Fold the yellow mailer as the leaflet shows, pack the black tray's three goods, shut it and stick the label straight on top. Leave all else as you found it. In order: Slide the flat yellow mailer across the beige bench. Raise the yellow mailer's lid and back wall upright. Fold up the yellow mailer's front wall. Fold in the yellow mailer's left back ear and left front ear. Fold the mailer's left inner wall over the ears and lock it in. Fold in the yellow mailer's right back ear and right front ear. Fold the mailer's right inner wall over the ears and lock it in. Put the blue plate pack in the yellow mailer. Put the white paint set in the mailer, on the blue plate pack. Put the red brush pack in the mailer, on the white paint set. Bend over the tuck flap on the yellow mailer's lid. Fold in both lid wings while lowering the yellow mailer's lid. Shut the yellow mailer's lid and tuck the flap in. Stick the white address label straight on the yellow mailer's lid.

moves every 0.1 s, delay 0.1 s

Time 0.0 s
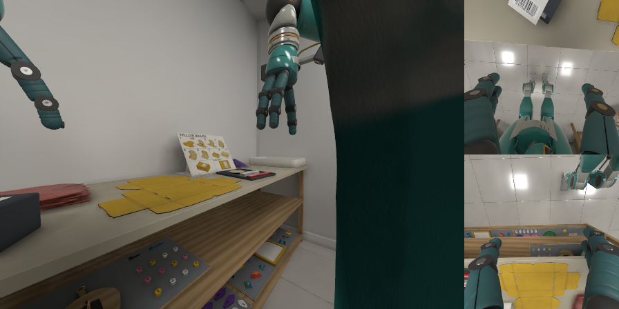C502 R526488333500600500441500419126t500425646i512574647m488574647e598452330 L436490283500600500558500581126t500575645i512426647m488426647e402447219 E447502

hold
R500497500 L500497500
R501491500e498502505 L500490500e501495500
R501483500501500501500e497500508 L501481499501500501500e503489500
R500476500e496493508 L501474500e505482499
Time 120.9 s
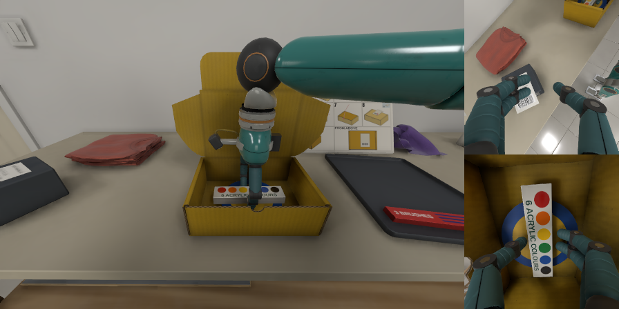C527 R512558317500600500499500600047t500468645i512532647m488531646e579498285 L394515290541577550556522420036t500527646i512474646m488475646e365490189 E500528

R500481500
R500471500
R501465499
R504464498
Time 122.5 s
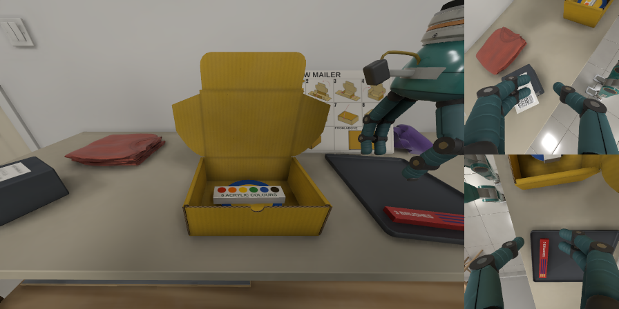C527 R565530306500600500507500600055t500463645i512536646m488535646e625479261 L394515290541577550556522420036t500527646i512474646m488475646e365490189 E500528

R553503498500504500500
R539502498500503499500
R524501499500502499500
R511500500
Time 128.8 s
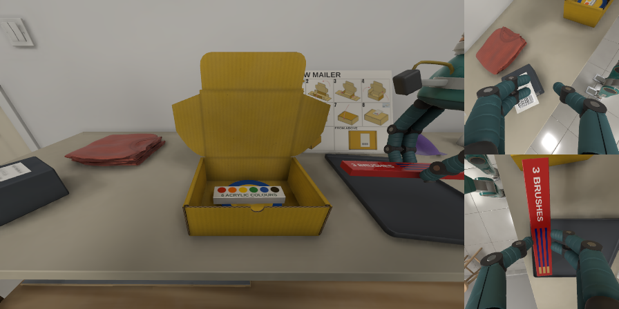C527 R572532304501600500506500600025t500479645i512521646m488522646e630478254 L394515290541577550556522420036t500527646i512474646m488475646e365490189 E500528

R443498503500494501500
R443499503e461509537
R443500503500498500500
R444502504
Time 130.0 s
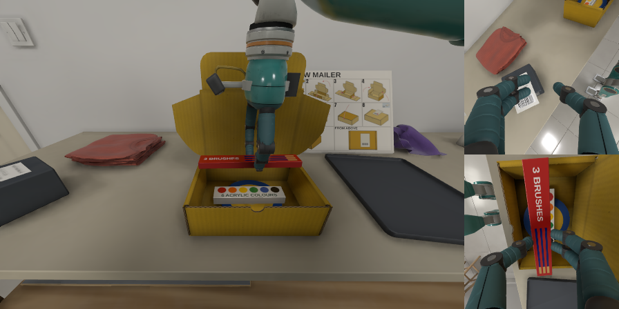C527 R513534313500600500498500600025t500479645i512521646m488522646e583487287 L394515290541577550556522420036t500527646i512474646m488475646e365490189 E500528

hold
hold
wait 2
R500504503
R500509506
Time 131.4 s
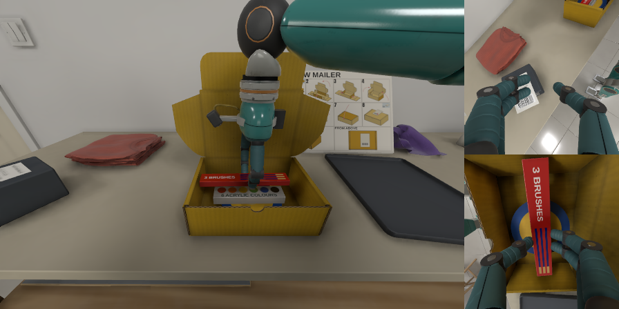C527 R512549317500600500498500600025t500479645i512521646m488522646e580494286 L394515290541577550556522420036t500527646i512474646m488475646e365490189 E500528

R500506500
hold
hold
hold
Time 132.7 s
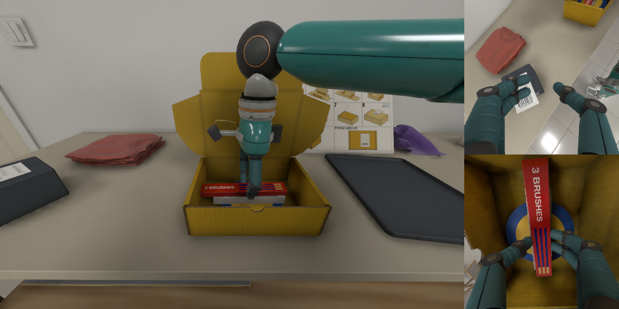C527 R512554317500600500498500600025t500478645i512521646m488521646e579497285 L394515290541577550556522420036t500527646i512474646m488475646e365490189 E500528

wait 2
Rt500507498i500496499m500495499
Rt500502500i500499500m500499500
Rt500499500i500501500m500501500
Rt500498500i500502500m500502500
Rt500497500i500503500m500503500
Rt500495500i500505500m500504500
Rt500494500i500505500m500505500
Ri500504500
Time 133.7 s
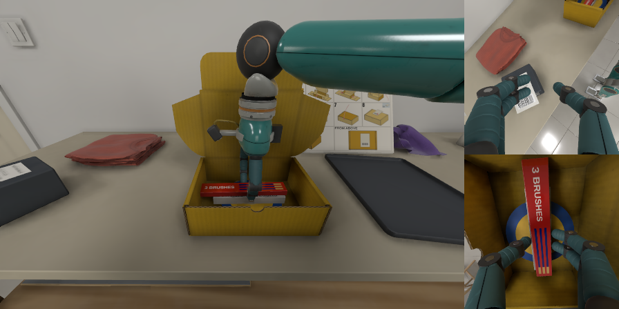C527 R512554317500600500498500600034t500474646i512525646m488525647e579497285 L394515290541577550556522420036t500527646i512474646m488475646e365490189 E500528

hold
hold
Ri500501500m500501500
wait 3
R500498500
R501490500
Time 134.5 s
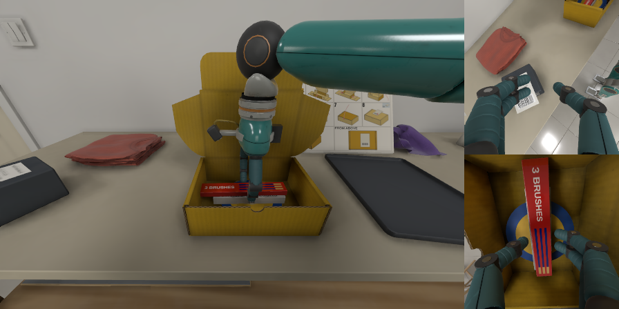C527 R512554317500600500498500600041t500470646i512528646m488529647e579497285 L394515290541577550556522420036t500527646i512474646m488475646e365490189 E500528

R501481500
R500471500
R501465500
R503465499
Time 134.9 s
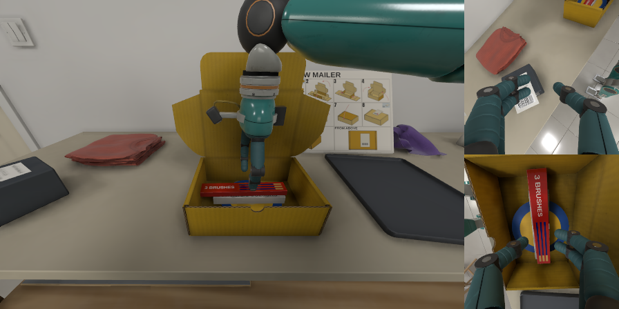C527 R512544317500600501498499600041t500470646i512528646m488529647e580493286 L394515290541577550556522420036t500527646i512474646m488475646e365490189 E500528

R506469496t500495500i500505500m500505500
R514474493t500493500i500508500m500507500e514482501
R523481489i500507500e525478497
R532488485m500504500e535485490
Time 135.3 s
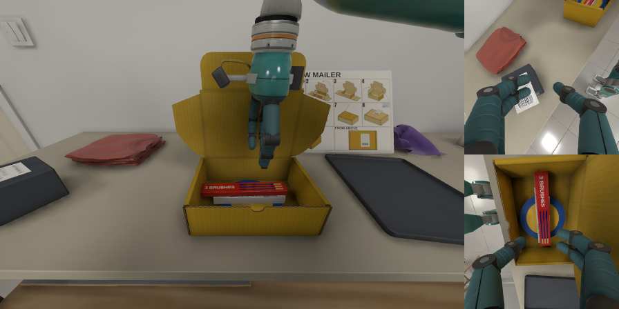C527 R517531315500600501498499600051t500465646i512533646m488533647e584486287 L394515290541577550556522420036t500527646i512474646m488475646e365490189 E500528

R538493482500499502500t500505500i500495500m500495500e542495483
R541497482501497505500t500505500i500495500m500495500e548500476
R542497484502495507500t500505500m500495500
R541496485503493509500t500506500i500495500m500495500
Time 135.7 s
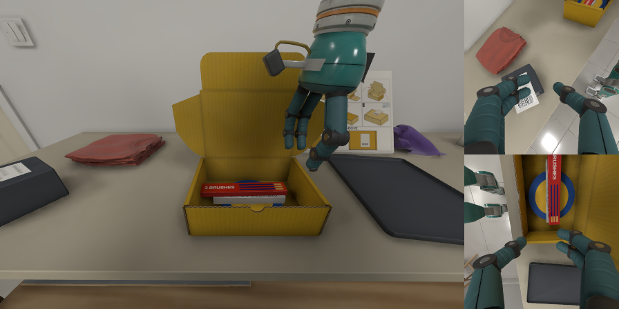C527 R534528307494600502495498600046t500468646i512531646m488531647e602482280 L394515290541577550556522420036t500527646i512474646m488475646e365490189 E500528

R540495487504492512500i500495500m500495500
R539495488505492514500t500502500i500499500m500499500
R540495488505491514500t500505499i500497500m500496499
R539495488505491514500t500501500i500498500m500499500
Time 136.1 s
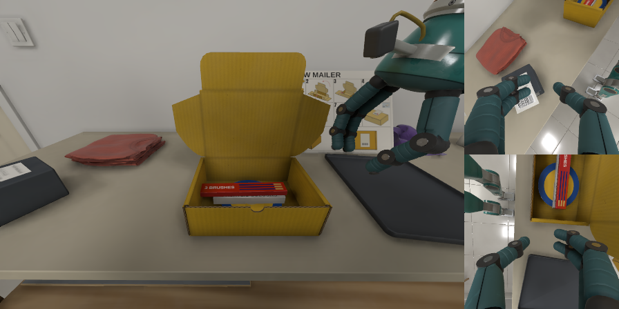C527 R551526302475597507484489598038t500472646i512528646m488527647e625481261 L394515290541577550556522420036t500527646i512474646m488475646e365490189 E500528

R538495489505491514500i500498500
R537495490505491513500
R533495491504492512500t500499500e515472456
R524497494503494509500e507477472
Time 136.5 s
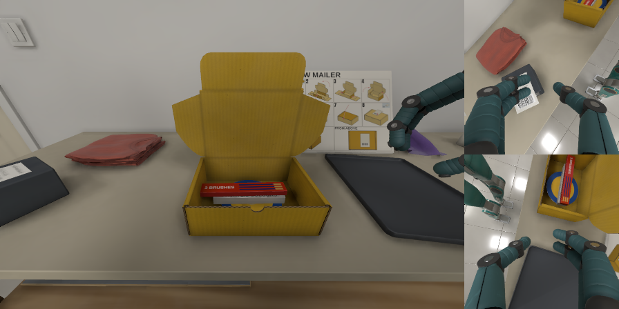C527 R567523297455589509475478594035t500474646i512526646m488526647e639472236 L394515290541577550556522420036t500527646i512474646m488475646e365490189 E500528

R515498497502496506500
R507499498
hold
R500500500
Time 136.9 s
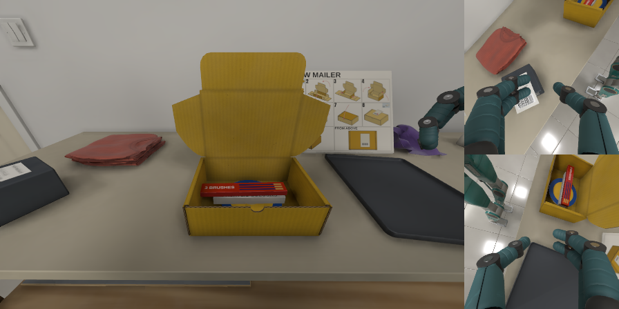C527 R573522295448585508472474592036t500473646i512526646m488526647e642465227 L394515290541577550556522420036t500527646i512474646m488475646e365490189 E500528

hold
B499499500
B490495500
B477487501
B466481502
B462479502
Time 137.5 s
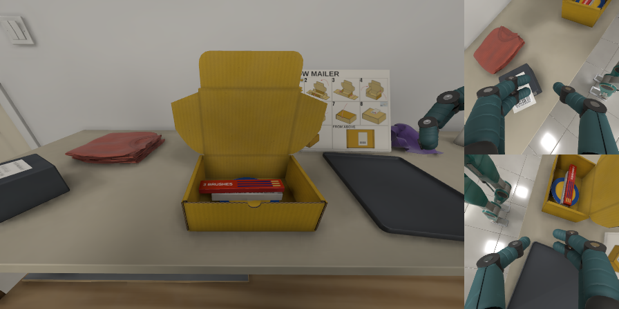C527 R573522295448585508472474592036t500473646i512526646m488526647e642464226 L394516290541577549556521420036t500527646i512474646m488475646e365490188 E500528

B467482501
B480489500
hold
hold
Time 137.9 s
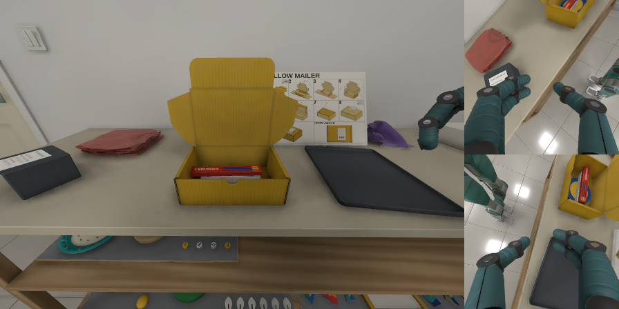C527 R573522296448585509472473592036t500473646i512526646m488526647e641465228 L394515290540576550556522420036t500527646i512474646m488475646e364491190 E500528

hold
hold
hold
hold
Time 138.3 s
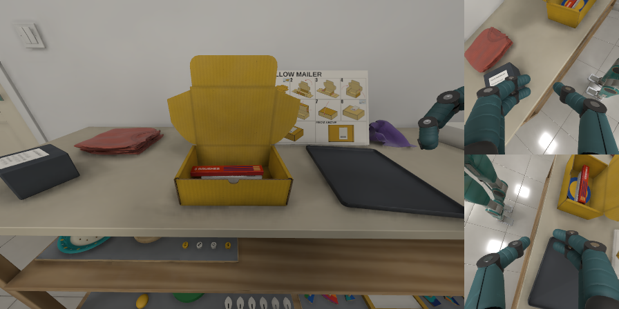C527 R573522295448585508472474592036t500473646i512526646m488526647e642465227 L394515290541577550556522420036t500527646i512474646m488475646e365490189 E500528

hold
R489502507t500497500i500503500m500503500
R478503513t500495500i500505500m500505500
R467505521
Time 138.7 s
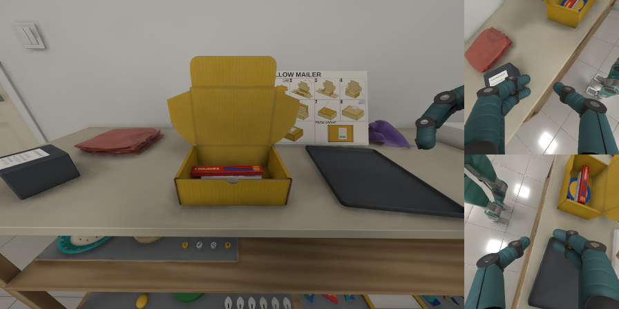C527 R571523297448585508472474592037t500472646i512526646m488526647e641467229 L394515290541577550556522420036t500527646i512474646m488475646e365490189 E500528

R458507527
R452508529
R452507529
R453507529
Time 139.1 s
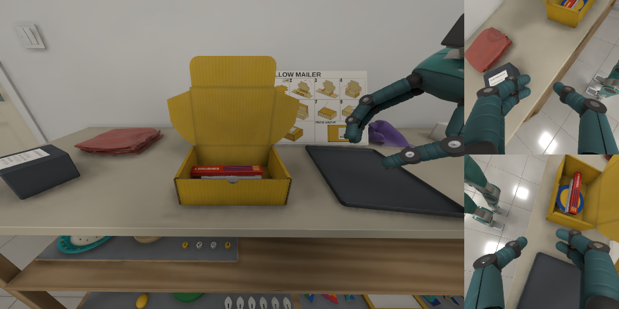C527 R553526307448585508472474592046t500468646i512531646m488531647e634482247 L394515290541577550556522420036t500527646i512474646m488475646e365490189 E500528

R454507528
R454508526499502497500
R455509525498504494500
R457510522497507490500
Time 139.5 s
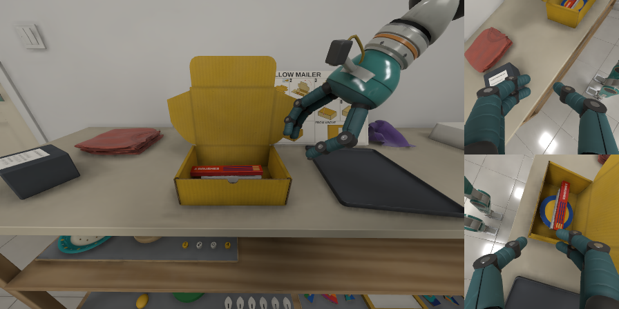C527 R532529320450586508472476593046t500468646i512531646m488531647e617490267 L394515290541577550556522420036t500527646i512474646m488475646e365490189 E500528

R459511518495509486500
R460512516494511483500
R461514514493513480500
R463513513493513480500
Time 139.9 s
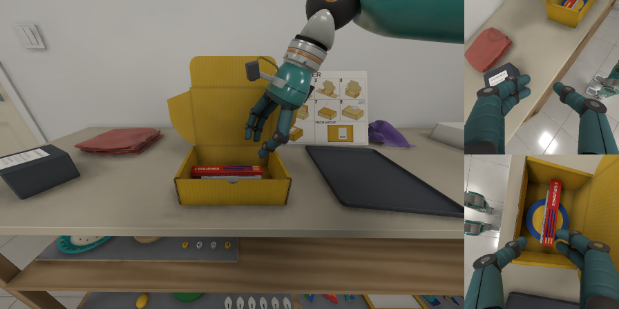C527 R514534328469595506481487597046t500468646i512531646m488531647e594488283 L394515290541577550556522420036t500527646i512474646m488475646e365490189 E500528

R467511512494512482500
R476509509496509487500
R485506505498505491500
R493503502
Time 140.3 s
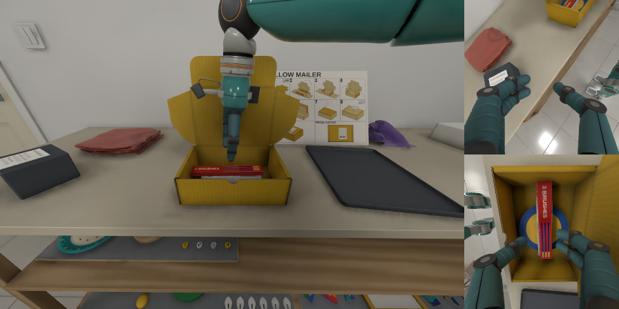C527 R501539333496600501496499600046t500468646i512531646m488531647e565483291 L394515290541577550556522420036t500527646i512474646m488475646e365490189 E500528

R498501501500501499500
hold
hold
hold
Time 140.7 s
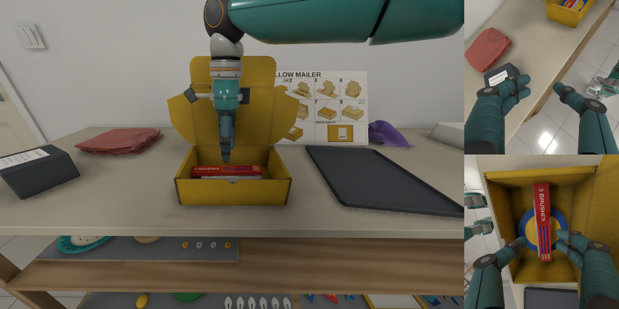C527 R499540334500600500499500600046t500468646i512531646m488531647e560483291 L394515290541577550556522420036t500527646i512474646m488475646e365490189 E500528

R500506502
R500513503
R500518503
R500519504
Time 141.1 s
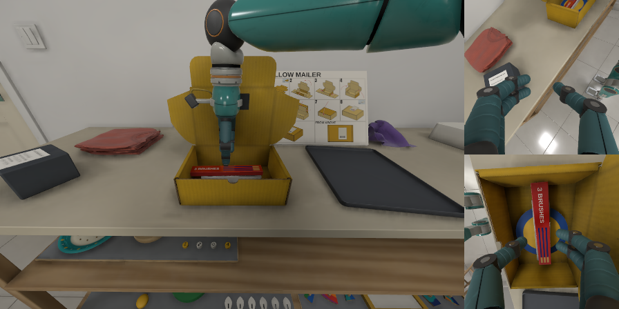C527 R499543334500600500498500600046t500468646i512531646m488531647e559484291 L394515290541577550556522420036t500527646i512474646m488475646e365490189 E500528

R499518503
R500517501
R500515501
R500511501
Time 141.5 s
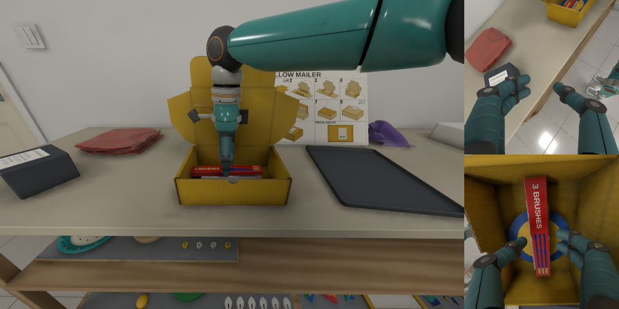C527 R499552335500600500499500600046t500468646i512531646m488531647e558488290 L394515290541577550556522420036t500527646i512474646m488475646e365490189 E500528

R500505500
hold
hold
Rt500504500i500496500m500496500
Rt500505500i500495500m500495500
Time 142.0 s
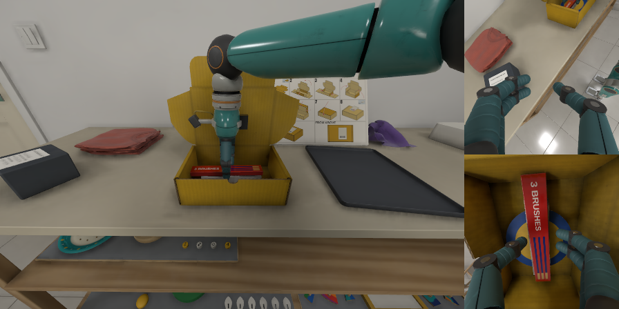C527 R499554336500600500498500600046t500468646i512531646m488531647e557489289 L394515290541577550556522420036t500527646i512474646m488475646e365490189 E500528

Rt500505500m500495500
Rt500505500i500495500m500495500
Rt500505500i500496500m500495500
Rt500505500i500496500m500495500
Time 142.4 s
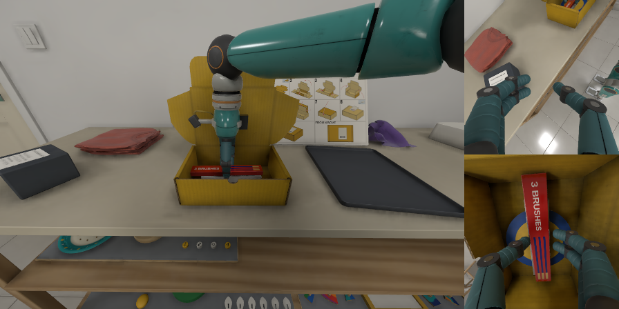C527 R499554336500600500498500600034t500474646i512525646m488525647e557489289 L394515290541577550556522420036t500527646i512474646m488475646e365490189 E500528

Rt500505500i500496500m500495500
Rt500505500i500496500m500495500
Rt500500499i500496501m500500499
Rt500504499i500499500m500497499
Rt500508497i500496498m500494498
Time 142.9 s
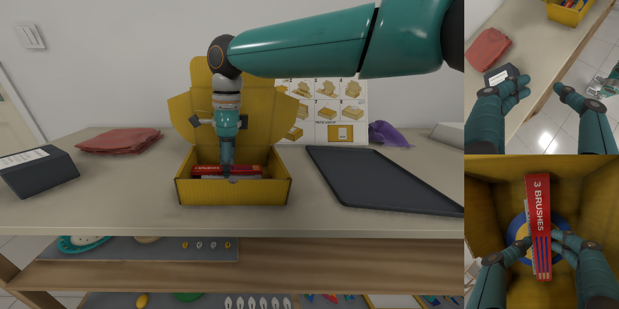C527 R499554336500600500498500600027t500477646i512522647m488522647e557489289 L394515290541577550556522420036t500527646i512474646m488475646e365490189 E500528

Rt500512496i500494497m500492498
Ri500493498m500492498
Rt500510497i500493498m500491498
hold
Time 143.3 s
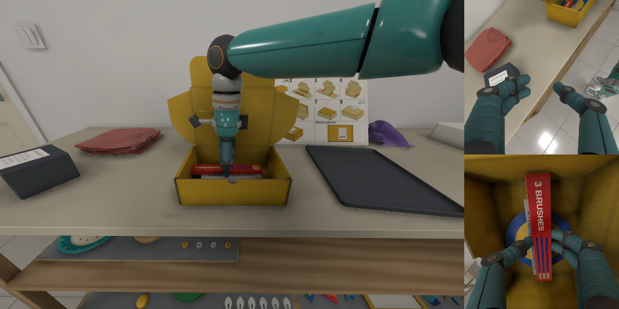C527 R499554336500600500498500600025t500479645i512521646m488522647e557489289 L394515290541577550556522420036t500527646i512474646m488475646e365490189 E500528

hold
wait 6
R501498500
R502497500e504495501
R504497499
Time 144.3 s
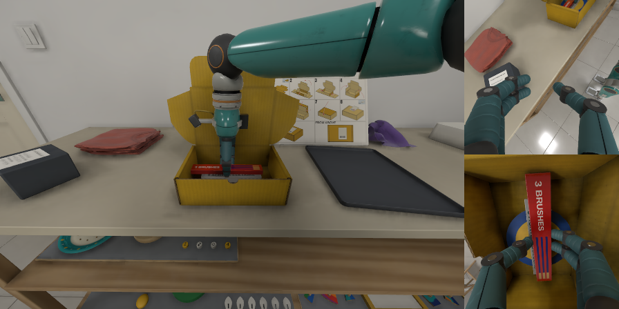C527 R499553336500600500498500600025t500479645i512521646m488521647e557489289 L394515290541577550556522420036t500527646i512474646m488475646e365490189 E500528

R506498499
R507500500
R505501500
R503502500
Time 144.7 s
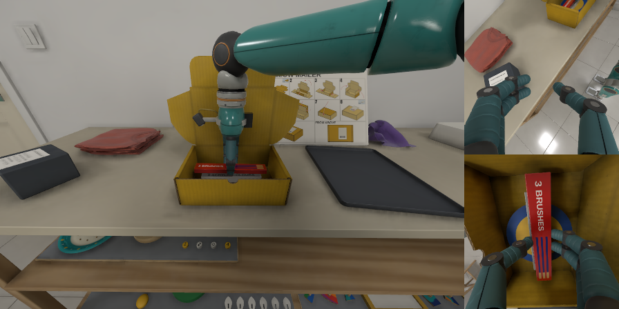C527 R502553335500600500498500600025t500479645i512521646m488521647e560488290 L394515290541577550556522420036t500527646i512474646m488475646e365490189 E500528

R502503500
R502503500
hold
R500500500
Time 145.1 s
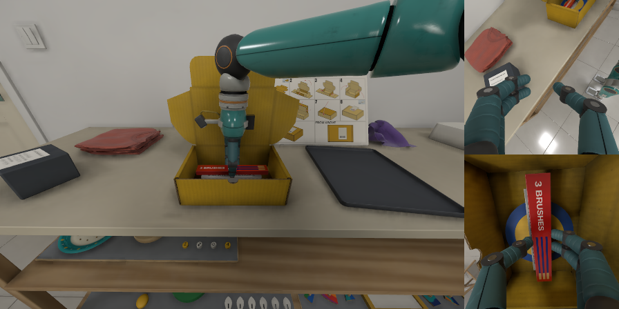C527 R503554335500600500498500600025t500479645i512521646m488521647e561489289 L394515290541577550556522420036t500527646i512474646m488475646e365490189 E500528

hold
Rt500507498i500494498m500493498
Rt500502499i500498499m500498499
Rt500499500i500501500m500501500
Rt500498500i500502500m500502500
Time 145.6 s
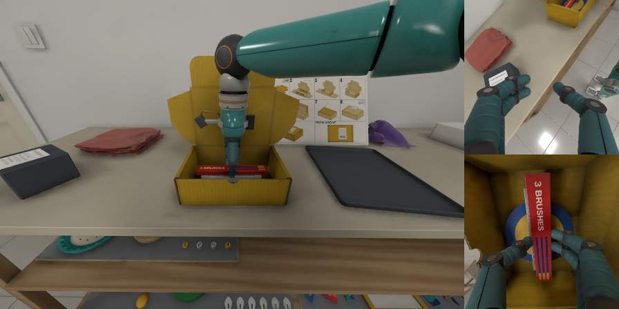C527 R503554335500600500498500600026t500478645i512522646m488522647e561489289 L394515290541577550556522420036t500527646i512474646m488475646e365490189 E500528

Rt500497500i500504500m500503500
Rt500496500i500505500m500504500
Rt500495500m500505500
hold
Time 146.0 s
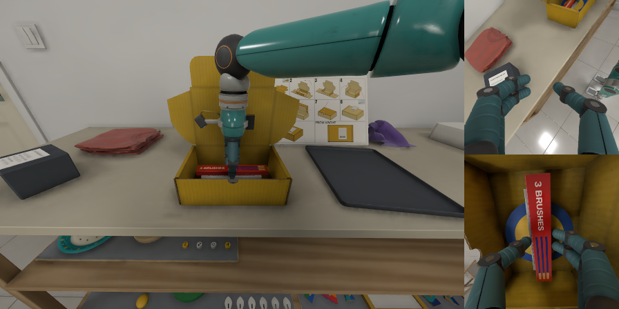C527 R503554335500600500498500600034t500474646i512526646m488525647e561489289 L394515290541577550556522420036t500527646i512474646m488475646e365490189 E500528

Rm500502500
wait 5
R500499500
R500491500
R501481500
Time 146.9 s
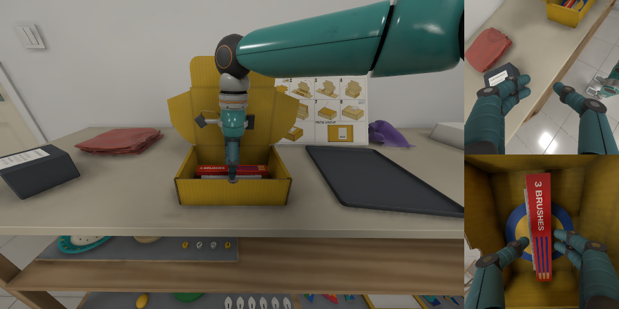C527 R503553335500600500498500600039t500471646i512528646m488528647e561489289 L394515290541577550556522420036t500527646i512474646m488475646e365490189 E500528

R502472499
R505467497
R512468493
R520471490
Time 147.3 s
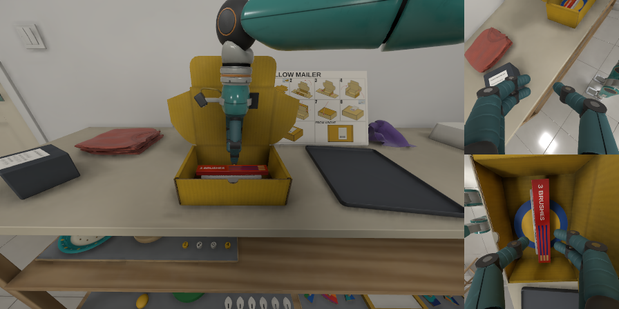C527 R504541334500600500499500600039t500471646i512528646m488528647e564484291 L394515290541577550556522420036t500527646i512474646m488475646e365490189 E500528

R530476486500499500500
R537481483500499501500t500501500m500499500e545492493
R540486481501498504500t500504499i500497499m500496499e551494488
R541488482502496506500t500501500i500500501m500499500
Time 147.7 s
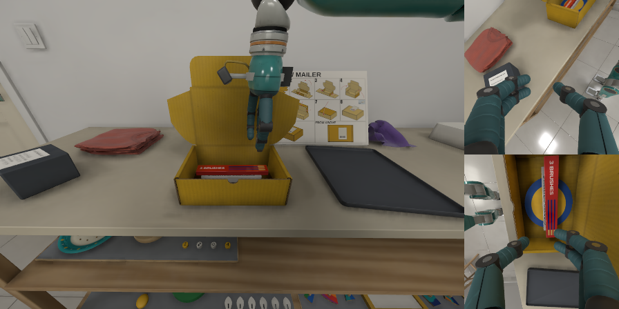C527 R518531328498600501497499600039t500472646i512527646m488528647e580480289 L394515290541577550556522420036t500527646i512474646m488475646e365490189 E500528

R542490484503494509500t500504499i500497500m500497499
R541492486504492512500t500499500i500500501m500501500
R540494488504491513500
R540494489505491514500
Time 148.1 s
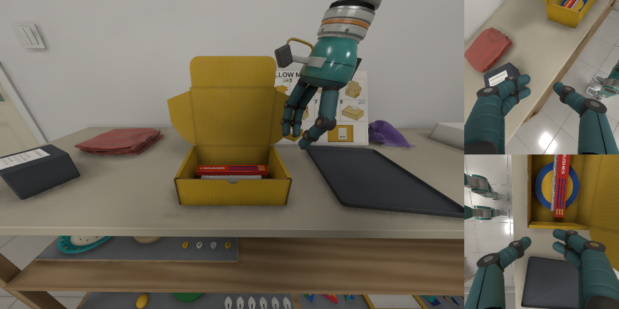C527 R536527321482598506488492599035t500474645i512526647m488526646e605480279 L394515290541577550556522420036t500527646i512474646m488475646e365490189 E500528

R540494489505491515500
R540494488505491515500
R538495489505491514500
R535496490504491512500
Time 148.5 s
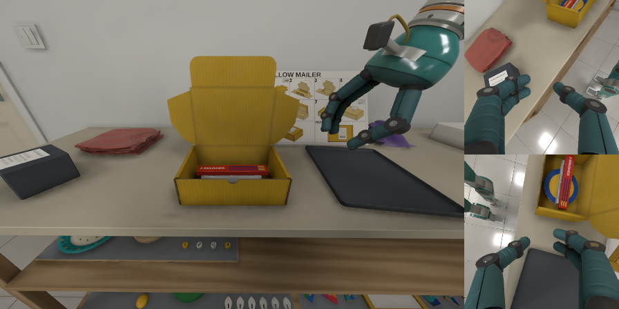C527 R551524317462592509478482596036t500473645i512526647m488526646e626480260 L394515290541577550556522420036t500527646i512474646m488475646e365490189 E500528

R526497493503493509500
R516498496502496506500e510494482
R508499498501498503500
hold
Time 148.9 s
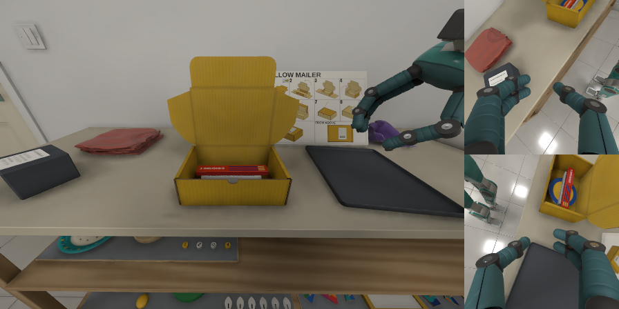C527 R563523313448585509472473592036t500473645i512526647m488526646e634479247 L394515290541577550556522420036t500527646i512474646m488475646e365491189 E500528

hold
hold
R495495508498503506500 L509497507501501497500
R490489517496506513500 L520495516501503493500
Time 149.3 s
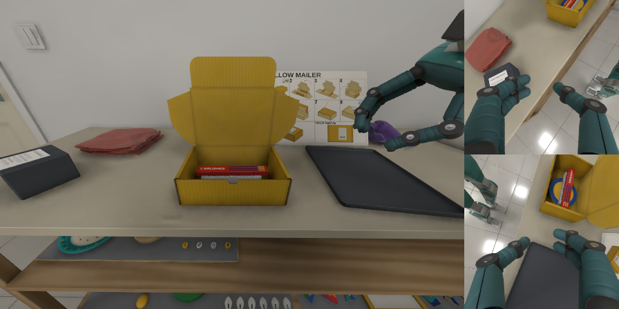C527 R563523314447584508472474592036t500473645i512526647m488526646e635478246 L394515290541576550556522420036t500527646i512474646m488475646e365491189 E500528

R484484526494509520500 L530492526501504490500
R480479533493511525500 L538490532502505487500
R478477535492512528500 L542489535502505486500
R477477535492513528500 L543489535502506485500
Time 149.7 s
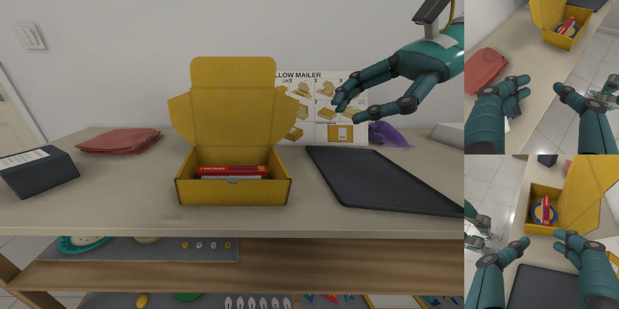C527 R555514326424564510494478597036t500473645i512526647m488526646e631485251 L409512302557567548554514417036t500527646i512474646m488475646e364491201 E500528

R477478535492513528500 L542489534503506485500
R477477535492512528500 L543490534503505485500
R478479533493512527500 L543490535503505485500
R480481530494511524500 L543490535502506485500
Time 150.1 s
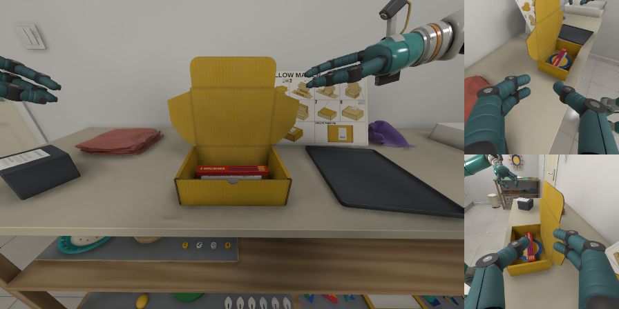C527 R543503341407530520519494598036t500473645i512526647m488526646e622497259 L428507318574551545549506413036t500527646i512474646m488475646e367497220 E500528

R485486522495508517500 L543490534502505486500
R490490514497506511500e492508505 L543490534502505486500
R496496506498503506500 L543490534503505486500
R499500501 L543490534503505486500
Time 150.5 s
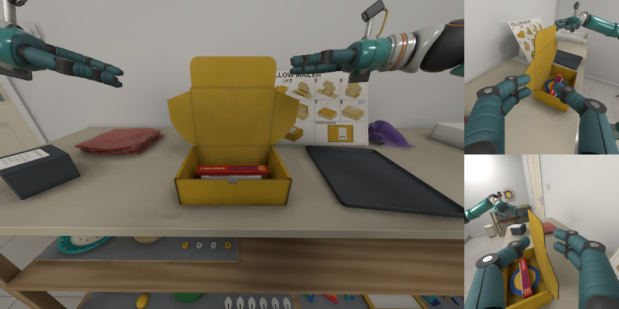C527 R537497350405509530530506595036t500473645i512526647m488526646e615503262 L447501333587532539541498409036t500527646i512474646m488475646e378506240 E500528

L540489532502505486500
L536492529501504487500
L527495522501503491500
L518496513501502495500
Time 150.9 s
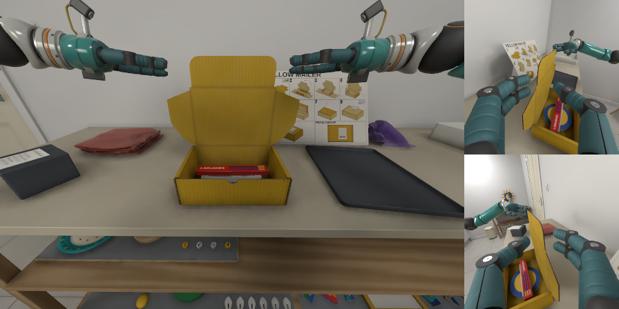C527 R537497350405509530530507595036t500473645i512526647m488526646e614504263 L464497347594512533533493406036t500527646i512474646m488475646e394513257 E500528

L508498506501501497500
hold
L499500500
hold
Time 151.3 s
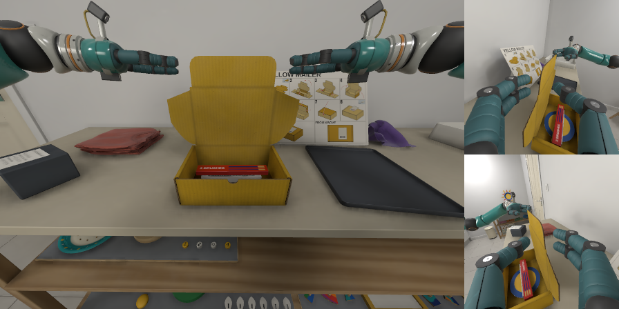C527 R537497350405509530530507595036t500473645i512526647m488526646e614504263 L467496350595508531532493405036t500527646i512474646m488475646e399513261 E500528

hold
hold
hold
L499500500
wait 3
R495500502t500504500i500495499m500495500 L505500503t500495500i500504501m500504501
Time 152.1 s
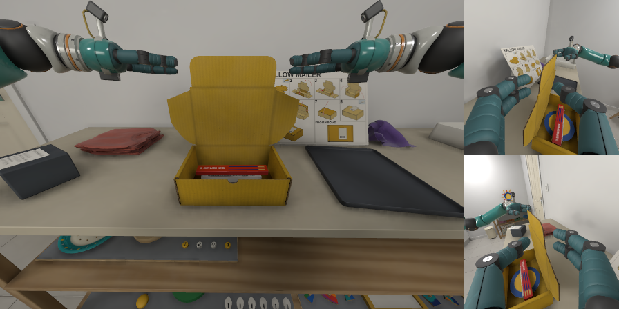C527 R537497350405509530530507595036t500473645i512526647m488526646e614504263 L467496350595509531532493405036t500527646i512474646m488475646e399513261 E500528

R489501503 L511501505
R484502505t500504500 L516502506t500498500i500501500m500501500
R482502505t500503499i500496499 L518502505t500492498i500506498m500506498
R482501505t500512496i500490497m500491497 L518501505t500499500i500502500m500501500
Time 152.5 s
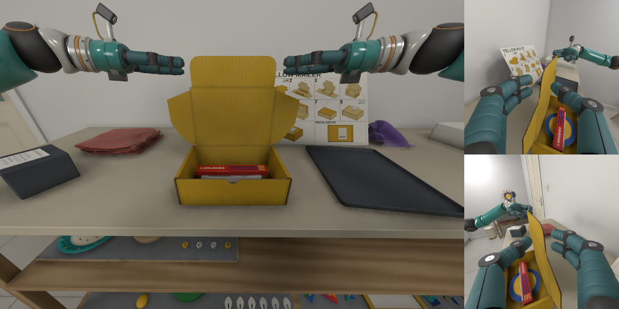C527 R533498352405509529530507595029t500476645i512522646m488522646e612504264 L471496351595509531532493405029t500523646i512477647m488478647e402513263 E500528

R483501505t500503500i500498500m500497500 L517501505m500501500
R486501505t500509498i500494499m500492498 L515502504
R490501503t500498503i500500502m500500502 L511501503t500496500i500504500m500504500
R494501501t500501502i500498501m500498501 Li500506500
